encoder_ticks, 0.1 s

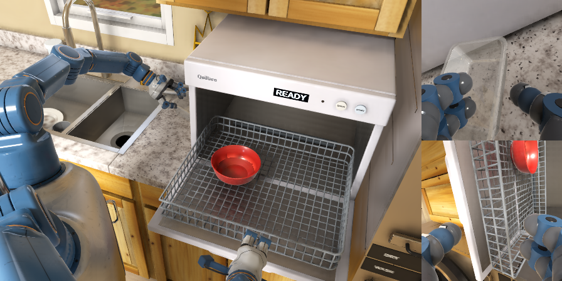R joints 77 42 45 121 29 24 -111, 419 -259 147, 48 67 -57, 56 27 79, 60, tips 0 -42 116, 15 40 117, -15 41 117. L joints 70 78 52 44 -9 58 -36, 536 527 45, 63 -51 -59, -76 -55 -34, 35, tips 0 30 116, 15 -28 117, -15 -28 117. Torso joints 397. Camera 179 -609 822, 31 70 -64, 91 -41 0
2927,2527,2562,3430,2379,2323,781,60,0,-42,116,15,40,117,-15,41,117,2845,2931,2640,2554,1949,2704,1642,35,0,30,116,15,-28,117,-15,-28,117,397

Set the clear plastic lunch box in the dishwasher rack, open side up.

2928,2527,2563,3431,2379,2323,781,60,0,-41,116,15,41,117,-15,41,117,2818,2973,2634,2512,1949,2687,1633,27,0,26,116,15,-23,117,-15,-23,117,397
